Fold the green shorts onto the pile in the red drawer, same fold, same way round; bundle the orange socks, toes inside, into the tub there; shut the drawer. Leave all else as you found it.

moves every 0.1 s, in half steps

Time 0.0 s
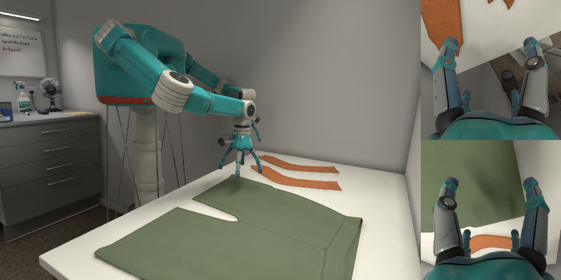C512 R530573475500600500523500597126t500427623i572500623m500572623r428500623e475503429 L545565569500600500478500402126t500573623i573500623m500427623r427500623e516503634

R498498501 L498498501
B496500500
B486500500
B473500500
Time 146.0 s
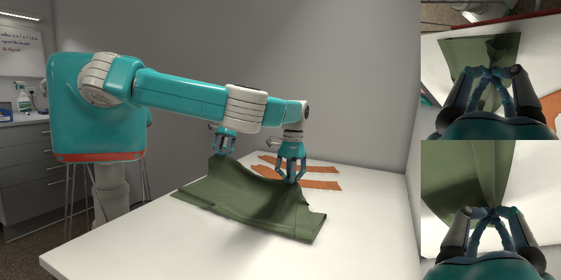C512 R565571440500600496599499490002t500491620i505500618m500506618r492500619e519510386 L513568496478594476489522597004t500510620i505500617m500492619r492500619e475521561

R506534510 L507546515506500495500
R505532509503500500500e500512516 L508542512506500495500
R502528509503500500500 L505538509506500495500
R502522506504500499500 L502532506506500495500
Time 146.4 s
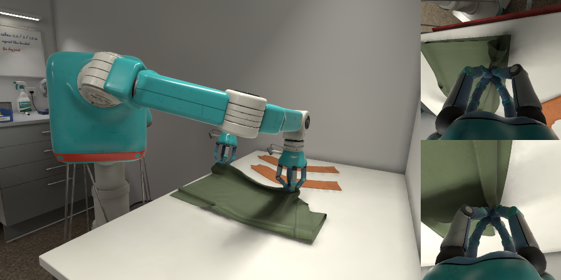C512 R566578442500600498599500489002t500491620i505500618m500506618r492500619e519513389 L515577499481596480490518598004t500510620i505500617m500492619r492500619e474524561

R500520503 L501528504505500496500
R501516502 L501522504502500496500
R501512502 L500516503502500496500
R498508501502500499500 L498512501
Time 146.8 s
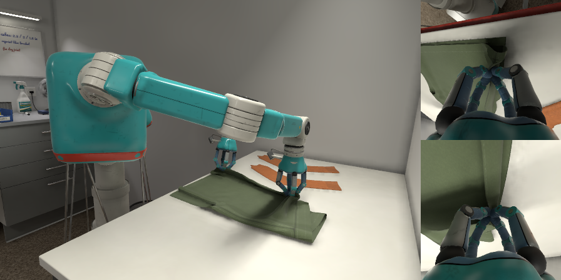C512 R567582442500600499599500490002t500491620i505500618m500506618r492500619e518515390 L515582500484597482490517598004t500510620i505500617m500492619r492500619e473527560

R497504500 L499508498
hold
L498498501
R498498501
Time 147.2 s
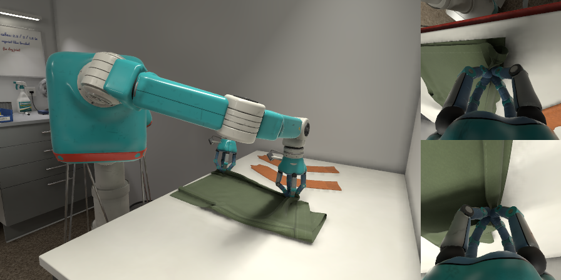C512 R567583442501600500599499490002t500491620i505500618m500506618r492500619e518516390 L515583500484597482490516598004t500510620i505500617m500492619r492500619e473527560

hold
hold
R497492500 L497490497
R497484500497500500500 L497484497498500501500
R499474498494500500500 L496474495495500504500
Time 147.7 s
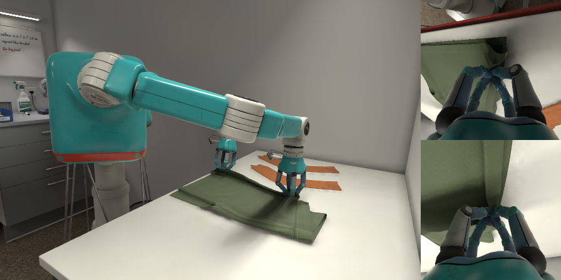C512 R567582443501600499599499489002t500491620i505500618m500506618r492500619e518515390 L515582500483597482490517598004t500510620i505500617m500492619r492500619e473527560

R496466498493500498500 L493464495495500507500
R495456497492500497500 L492452491494500508500
R493450492489500496500 L490444485491498508500
R492444491486500496500 L487436482489498509500
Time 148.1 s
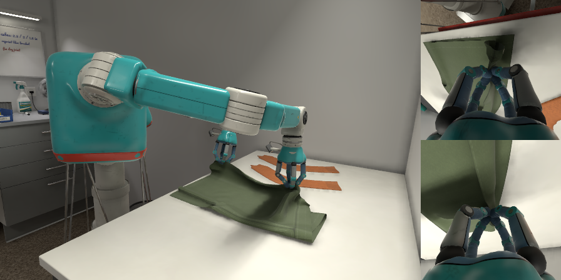C512 R566573442502600492599497490002t500491620i505500618m500506618r492500619e519511389 L514573497478595476489522597004t500510620i505500617m500492619r492500619e474524561

R491442489485500495500 L485432479488500510500
R488442486485500495500 L482432476488500510500
R487446482486500496500 L481434472489500512500e509478495
R484448482486500496500 L480436470489500512500
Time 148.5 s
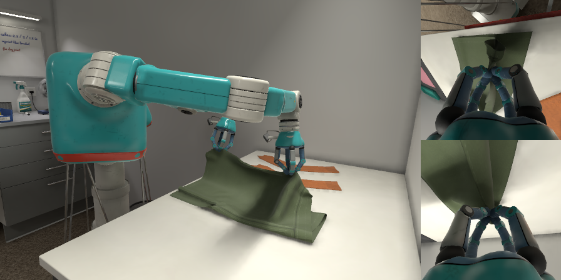C512 R564562439506598481599492490002t500491620i506500618m500506619r492500619e520504388 L510559492471590468486529595004t500510620i505500617m500492619r492500619e475520560

R485450479483500496500e502466493 L478438469488500510500
R483452477483500496500e501468492 L476438463489500509500
R479454473485500495500e498472483 L472436458491500511500
R477456467485500495500e496468477 L470436452489500509500
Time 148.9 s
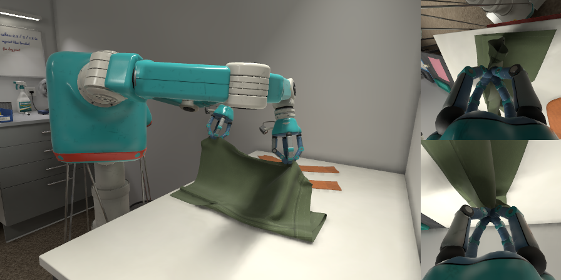C512 R560552433509595470599488492002t500491620i506500618m500506619r492500619e520497385 L505545484464585462484535592004t500510620i505500617m500492619r492500619e478517557

R476458463483500496500e496454480 L468440451489500509500
R473460462483500496500e492442478 L467444449489500509500e504492483
R471466459486500496500e489438475 L464450449489500509500
R469470458486500496500e489450478 L463456445489500509500
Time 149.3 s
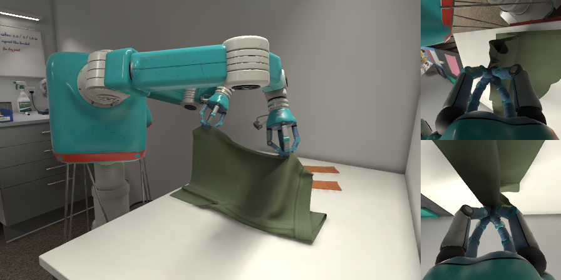C512 R555544425513590459598483494002t500491620i506500618m500506619r492500619e518486380 L498533473458579455481541589004t500510620i505500617m500492618r492500619e480514552

R471474457486500496500e487454479 L463462445491500508500
R471478457487500498500e486460478 L463468445491500508500
R469478455489500496500e485470473 L462468443492500507500
R467480452489500496500e483476467 L462472440492500507500
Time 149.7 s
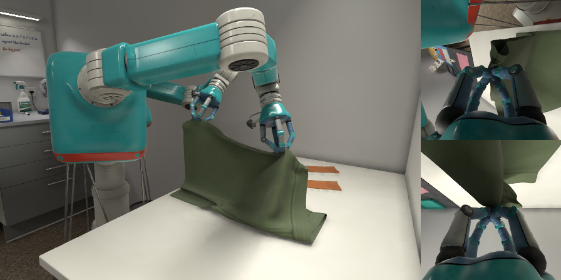C512 R549539415515586451598480496002t500491620i506500618m500506619r492500619e515477375 L490526461454574450479545587004t500510620i505500617m500492618r492500619e481514545

R466482451489500496500e481470472 L461474439492500507500
R465486453490500498500e481474472 L461478442492500507500
R469488458490500498500e482484470 L463482447494500505500
R474490464493500498500e485490476 L469488455495500504500
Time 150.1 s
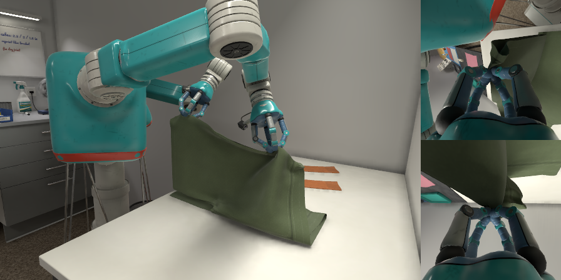C512 R542536405518581444597477498002t500491620i506500618m500506619r492500619e511472368 L482522448451569447477548584004t500510620i505500617m500492618r492500619e482514537

R480494470493502498500e487488482 L477492464497500503500
R485496479e491486492 L484494475497500503500
R490496488497500500500e493486495 L489496484
R492496494 L493498492
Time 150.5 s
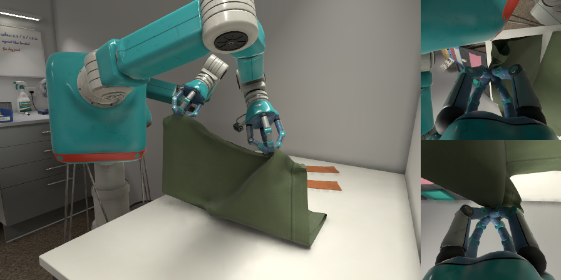C512 R539536400518579442597476498002t500491620i506500618m500506619r492500619e508469365 L478521442450567446476549584004t500510620i505500617m500492618r492500619e482514533

hold
hold
hold
hold
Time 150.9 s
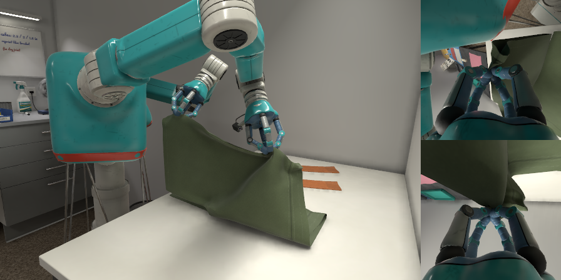C512 R538536400518579442597476498002t500491620i506500618m500506619r492500619e508469365 L478521442450567446476549583004t500510620i505500617m500492618r492500619e482514532

hold
hold
hold
hold
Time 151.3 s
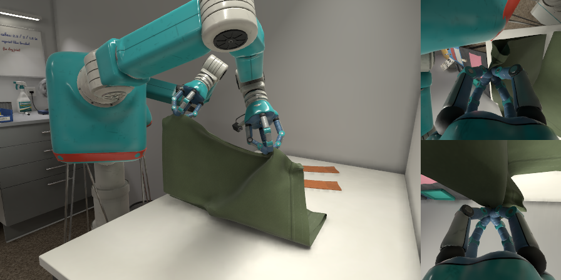C512 R538536400518579442597477498002t500491620i506500618m500506619r492500619e508469365 L478521442450567446476549583004t500510620i505500617m500492618r492500619e482514532

hold
hold
hold
hold
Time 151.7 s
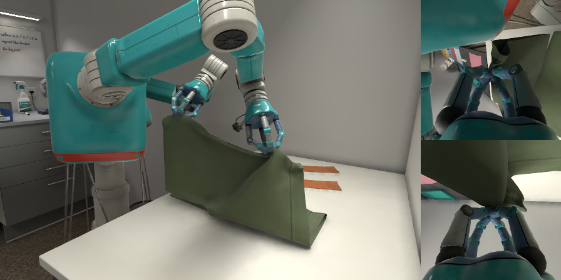C512 R538536400518579442597477498002t500491620i506500618m500506619r492500619e508469365 L478521442450567446476549583004t500510620i505500617m500492618r492500619e482514532

hold
hold
hold
hold
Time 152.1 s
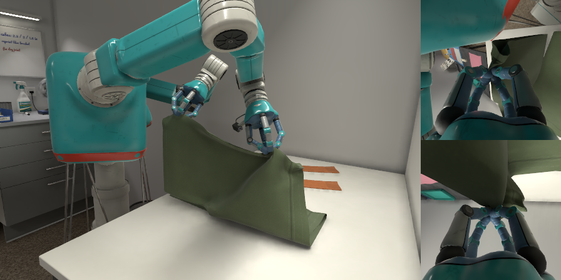C512 R538536400518579442597477498002t500491620i506500618m500506619r492500619e508469365 L478521442450567446476549583004t500510620i505500617m500492618r492500619e482514532

hold
hold
hold
hold
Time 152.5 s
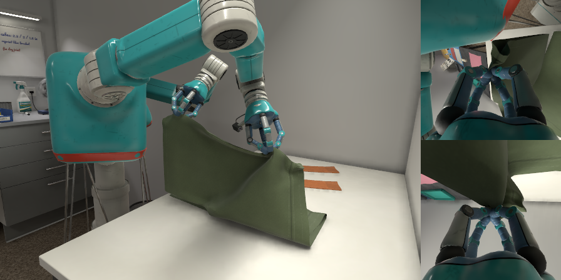C512 R538536400518579442597477498002t500491620i506500618m500506619r492500619e508469365 L478521442450567446476549583004t500510620i505500617m500492618r492500619e482514532

hold
hold
hold
hold
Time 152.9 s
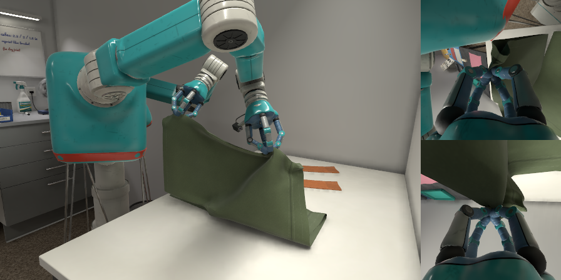C512 R538536400518579442597477498002t500491620i506500618m500506619r492500619e508469365 L478521442450567446476549583004t500510620i505500617m500492618r492500619e482514532

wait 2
R500498500 L497498500
R500500500 L498500501
R498502501 L498504501
R500502503499500498500 L498506504
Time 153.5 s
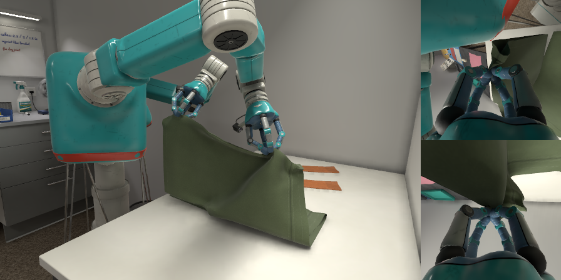C512 R538536400518579442597477498002t500491620i506500618m500506619r492500619e508469365 L478522442450567446476549583004t500510620i505500617m500492618r492500619e481515533

R503504503 L500508506
R503506503 L501510507
R504508507 L501512510
R503508510 L503512513
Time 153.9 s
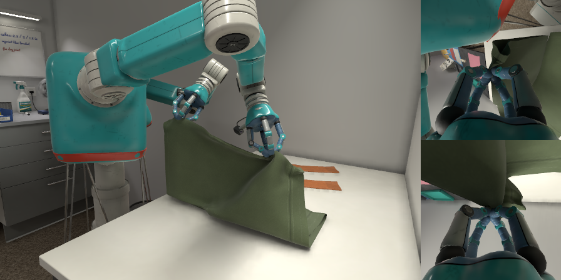C512 R539538401518579441597476498002t500491620i506500618m500506619r492500619e510470367 L478525444450567446476549583004t500510620i505500617m500492618r492500619e481517534

R506510513 L507514518
R509510516 L511516519
R513508521 L515516527
R515508527 L519514531
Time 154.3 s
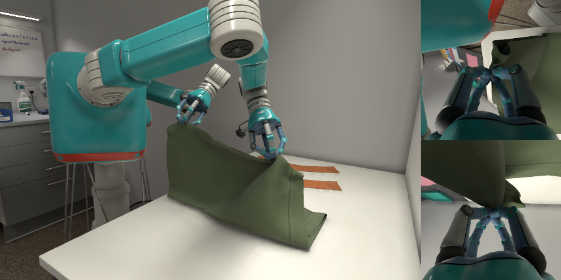C512 R542541404518579441597476498002t500491620i506500618m500506619r492500619e512472371 L481529448449567446476549584004t500510620i505500617m500492618r492500619e480519538

R516508528 L520514536
R516508528 L521514537
R516510528 L520516536
R516512528499500498500 L521518534
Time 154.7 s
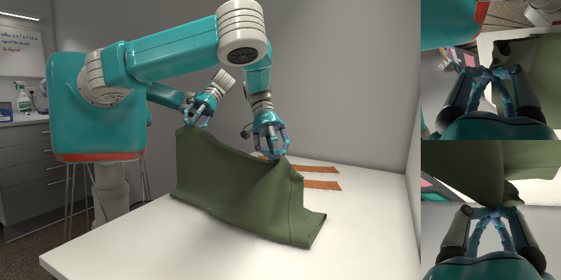C512 R546544411518579441597476498002t500491620i506500618m500506619r492500619e515475377 L486532456449567446476550583004t500510620i505500617m500492618r492500619e479521543

R516514528 L523520536
R518516530 L521522537
R518516530 L521524537
R516516528 L521524537
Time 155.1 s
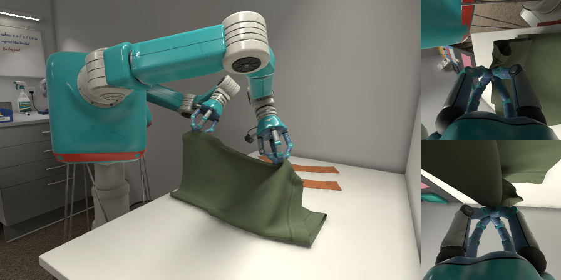C512 R550547417519578441597476498002t500491620i506500618m500506619r492500619e518478385 L491538464449567446476550583004t500510620i505500617m500492618r492500619e477524548

R515518527 L521526534
R515520524 L520526533
R515520524e506512532 L519530534
R512522524 L519532534
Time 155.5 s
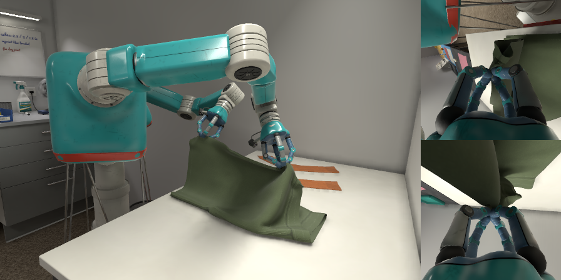C512 R554552423519578441597476498002t500491620i506500618m500506619r492500619e520482392 L496544472449567445476550583004t500510620i505500617m500492618r492500619e476526552

R512524524 L520532533
R513526521 L520532533
R513526521 L519536531
R511526522 L518536530
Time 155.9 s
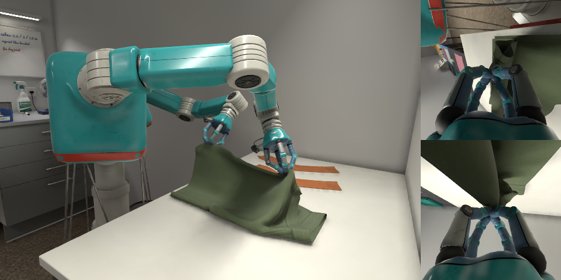C512 R557558428519578441597476498002t500491620i506500618m500506619r492500619e521487398 L501552479449567445476550583004t500510620i505500617m500492618r492500619e474528554

R513528521 L516536528
R513528518500500500500 L516536528
R510526518 L515536527502500499500
R508526519 L514536525
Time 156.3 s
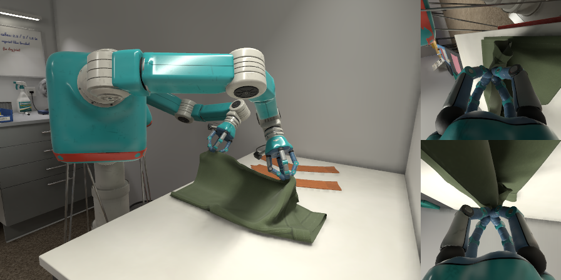C512 R560565432518578441597476498002t500491620i506500618m500506619r492500619e522492404 L505560485449567445476550583004t500510620i505500617m500492618r492500619e473530555

R510526518 L514536525
R509526516 L514536525
R507526515 L514536522
R507526515 L513536521
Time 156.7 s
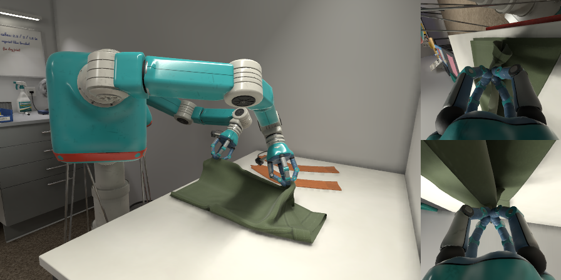C512 R562572436518578441597476498002t500491620i506500618m500506619r492500619e521498410 L508569491449567446476550583004t500510620i505500617m500492618r492500619e472532555

R508524512 L510534518
R506520510 L509530516
R505518509 L507526515
R504516507 L505522512
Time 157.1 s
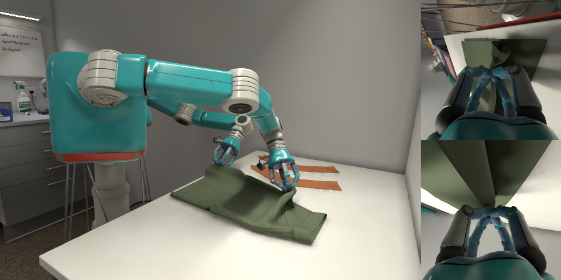C512 R564577439518579441597476498002t500491620i506500618m500506619r492500619e520503414 L511576494449567445476550583004t500510620i505500617m500492618r492500619e472533553

R502512506 L502516509
R501506504 L502512506
R500504503 L503508503
R498502501 L501504502
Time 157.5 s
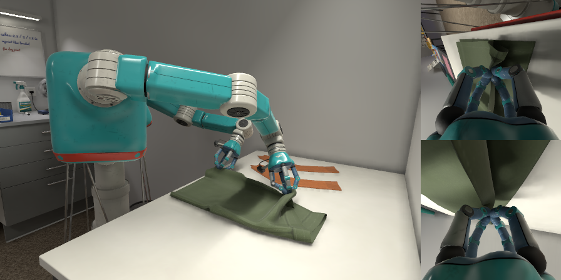C512 R565579440519579441597476498002t500491620i506500618m500506619r492500619e519505416 L512580496449567445476550583004t500510620i505500617m500492618r492500619e472533551

R498500501 L500500503
L498498501
hold
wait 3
R500498500 L500498503
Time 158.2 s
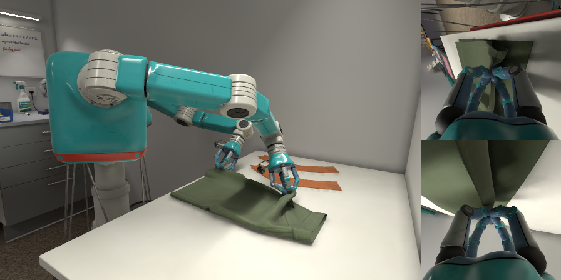C512 R565580440519579441597476498002t500491620i506500618m500506619r492500619e519505417 L512580496450567446476550583004t500510620i505500617m500492618r492500619e472533551

R501500502 L501502504
R502504506 L504504507
R505506509 L503506510
R505506512 L505508512
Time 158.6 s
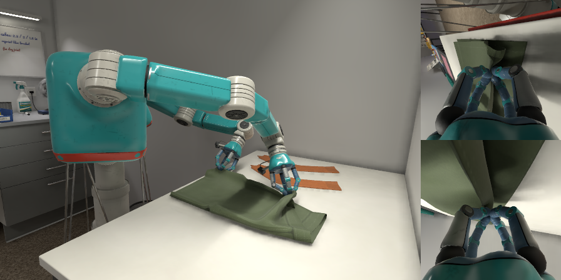C512 R566581441518579441597476498002t500491620i506500618m500506619r492500619e518507419 L513582498450567445476550583004t500510620i505500617m500492618r492500619e473533550

R506506513 L506508513
R508506512501500502500 L506508513
R506506510 L505506512
R504504507 L504504507
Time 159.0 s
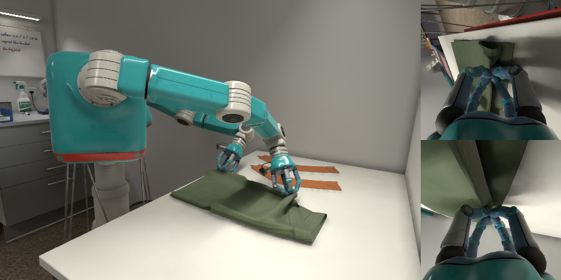C512 R567583444518579441597477498002t500491620i506500618m500506619r492500619e517510423 L515584500449567445476550583004t500510620i505500617m500492618r492500619e473532549

R501502504r527500479 L502502506i477500482m500526480
R501498504t500510493i485500489m500484488r518500488 L501498504t500489492i487500490m500516488r517500487
R503494503t500494500i506500500m500505500r497500500 L501494504t500505500i507500502m500496500r497500499
R503492503t500481503i522500505m500521504r481500504 L501492504t500517503i522500506m500481504r481500503
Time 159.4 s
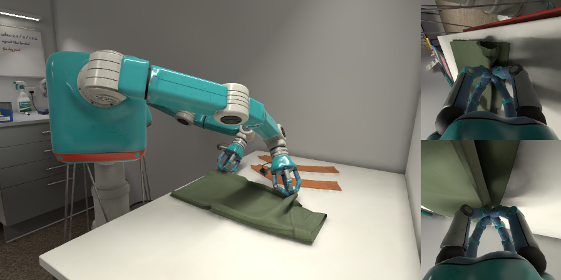C512 R568583445518579441597476498004t500490620i506500618m500507619r490500619e516511425 L515584501450567445476550583007t500511620i505500617m500491619r491500620e474531548

R500492503t500479503i525500505m500524504r479500504 L501492504t500519503i526500507m500478505r478500504
R500492503r480500504 L501492504t500516503i522500505m500480504
R501492504t500494501i510500501m500510501r491500501 L501492504t500506501i510500502m500491502r491500502
R501492504i503500500m500503500 L500492503i503500500r497500500
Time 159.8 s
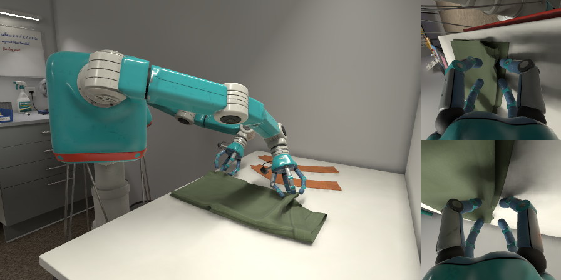C512 R569582446518579441597476498046t500470623i529500623m500529623r470500623e515511426 L516583502450567445476550583046t500530623i529500623m500471623r471500623e474531548

R501492504 L500494503
R500492503 L501494504
R500492503 L503492503
R501492504 L501492502
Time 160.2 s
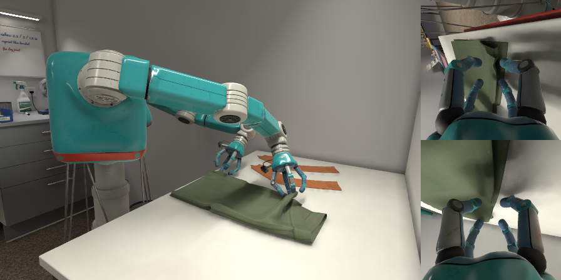C512 R569581447518579441597476498046t500470623i530500623m500530623r470500623e515511427 L517582503450567445476550583046t500529623i529500623m500470623r470500623e475530548

R501492504 L500492503
R498486504 L502486509
R497478505 L505478512
R496468511 L509468516
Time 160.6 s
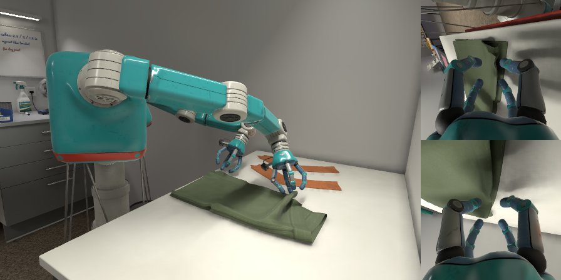C512 R569579448518579441597476498046t500470623i530500623m500530623r470500623e515509428 L518580505450567445476550583046t500529623i529500623m500470623r470500623e475529549

R493460514 L510460518t500501500i502500500m500499500r499500500
R493460511504500502500e508468491 L508462512508500493500
R497466503511500504500e513464478 L504468502515500487500t500503500i503500500m500497500r497500500e496486538
R499472498517500504500 L500474494517500483500
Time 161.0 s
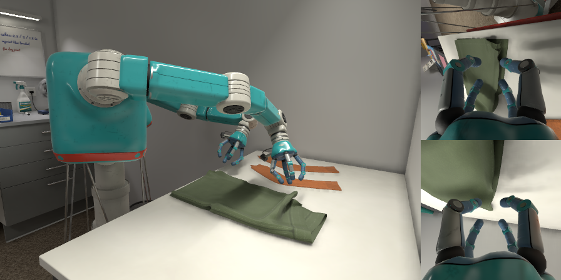C512 R569572450517581444597478497046t500470623i530500623m500530623r470500623e517503426 L520573508453572449478546586048t500531623i531500623m500469623r469500623e475525554

R499476498518502506500 L499476493517500483500t500504500i503500500m500496500r497500500
R499478496519502507500 L501480492518500484500r497500500
R500480494521500506500 L504480489518500484500t500503500i503500500m500497500r497500500
R501482492521500506500 L504480483518500482500t500502500i503500500m500497500r497500500
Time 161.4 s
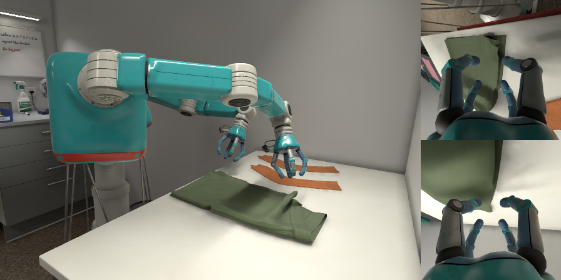C512 R569568450513589457598483494046t500470623i530500623m500530623r470500623e520498417 L521569506463584460483536592055t500535623i534500623m500466624r466500623e475522559

R499484490519500507500 L504482480518500482500t500503500i504500500m500497500r496500500
R500486487519500507500 L503486479517500483500t500503500m500497500
R503488485520500504500 L505488475517500483500t500503500i503500500m500497500r497500500
R503490479520500504500 L502490469518500484500t500503500i503500500m500497500r497500500
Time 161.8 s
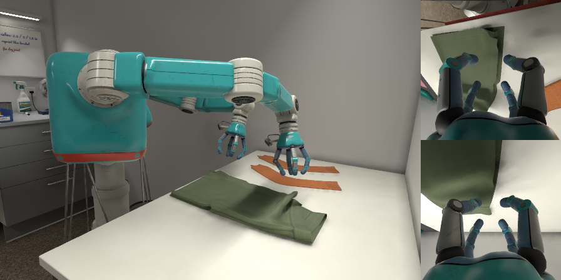C512 R569565447509595470599488491046t500470623i530500623m500530623r470500623e521496407 L522566502475593472488526596062t500538623i538500623m500463624r462500623e476519558

R502492477519500507500 L501490465518500484500t500503500i504500500m500496500r496500500
R502494475518500506500 L500492466517500486500t500503500r497500500
R503494476515500505500 L500494469515500487500
R503496482511500504500 L499496474509500489500
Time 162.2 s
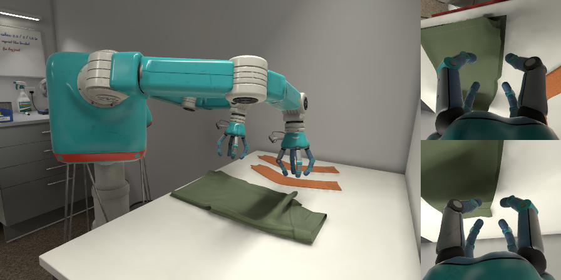C512 R570564443505599483599494490046t500470623i530500623m500530623r470500623e521495397 L523566495485598484490514598068t500541623i541500623m500459624r459500623e479516553

R501496489507500502500 L498496483505500493500r499500500
L498498491503500497500
hold
hold
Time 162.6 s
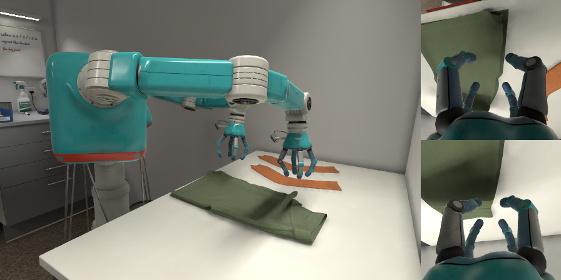C512 R570564441504599487599495490046t500470623i530500623m500530623r470500623e521496395 L523566493488598487490512599069t500541623i541500623m500459623r459500623e479516552

L498496501
hold
hold
R499498498502502499500
R500498500500506497500
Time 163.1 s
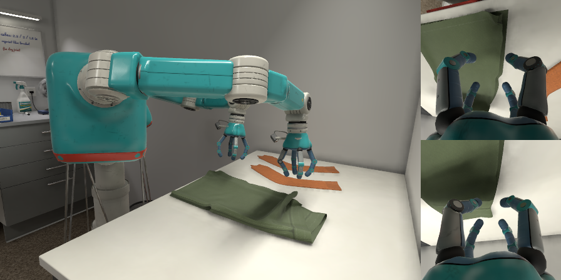C512 R570564441504599487599495490046t500470623i530500623m500530623r470500623e521496395 L523565493488598487490512599069t500541623i541500623m500459623r459500623e479516552

R501500502499512496500
R501500504500518494500
R501502504499522493500
R501502504498526491500
